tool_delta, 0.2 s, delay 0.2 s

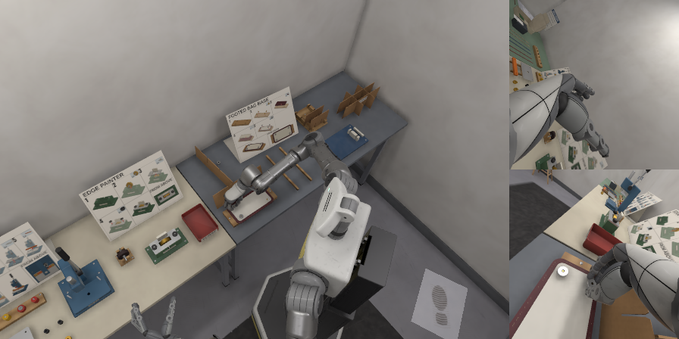R -33 1689 870, 2 100 0, -87 1 -50, 14, tips 16 35 134, 26 65 135, 7 65 135, -11 46 60. L -271 1247 280, -19 -17 97, 98 -2 19, 104, tips 9 10 133, 25 -112 135, 7 -113 135, -11 -113 131. Base. Camera 1735, 4 84 54, 100 -4 0

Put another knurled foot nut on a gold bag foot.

R501502501498499611486t497511496i499495498m500495498r500500500 L500500499500500500500 B500500500
